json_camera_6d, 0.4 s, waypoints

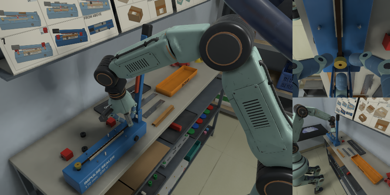R -71 87 845, 17 66 73, -39 -63 67, 28, tips 0 -22 146, 19 11 146, -19 11 146. Base. Camera 1489, 1 -82 -57
{"arm": {"position": [-0.071, 0.087, 0.845], "rotation": [-0.904, 0.397, -0.156, -0.394, -0.634, 0.666], "gripper": 0.028, "thumb": [0.000, -0.022, 0.146], "index": [0.019, 0.011, 0.146], "middle": [-0.019, 0.011, 0.146]}, "base": [0.000, 0.000, 0.000]}

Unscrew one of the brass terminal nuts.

{"arm": {"position": [-0.073, 0.084, 0.849], "rotation": [-0.899, -0.011, 0.438, 0.344, -0.637, 0.690], "gripper": 0.029, "thumb": [0.000, -0.022, 0.147], "index": [0.020, 0.011, 0.146], "middle": [-0.019, 0.011, 0.146]}, "base": [0.000, 0.000, 0.000]}
